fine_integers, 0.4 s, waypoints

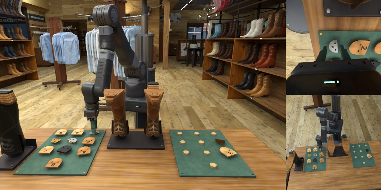R 442 -105 741, 0 0 -100, 93 37 0, 43. Base. Camera 1266 435 1209, -92 -29 -28, -30 95 -1
44174,-10494,74078,-17641,-25963,-49,4340,0,0,0

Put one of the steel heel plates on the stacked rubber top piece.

44163,-10586,72892,-17617,-25979,-25,4340,-8,6,4
